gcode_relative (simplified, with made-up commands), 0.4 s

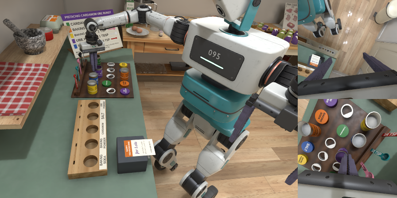R 293 -644 71, -1 0 -100, 99 -14 -1, 5. L 348 301 331, 0 0 -100, 0 100 0, 128. Base. Camera 757 314 684, -56 -56 -62, -76 64 11

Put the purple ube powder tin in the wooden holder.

T1 G91 G1 X-0.2 Y-0.7 Z28.3 A-0.1 B-0.4 C0.0 S44.6
